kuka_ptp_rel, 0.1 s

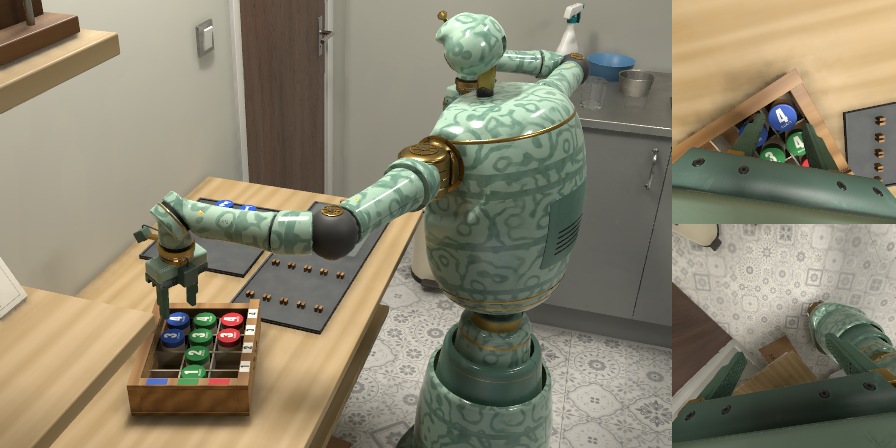R joints 123 86 -102 135 -122 119 -76, 341 -353 990, 0 0 -100, -100 8 0, 110. L joints 98 99 -88 76 125 -102 4, 342 691 944, 12 -1 -99, -8 -100 0, 53. Torso joints 269. Base. Camera -695 1463 1820, 56 -68 -48, -77 -64 1

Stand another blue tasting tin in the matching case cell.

L: PTP_REL {A1 -0.53, A2 -0.98, A3 1.36, A4 2.33, A5 -0.12, A6 -1.39, A7 5.91}
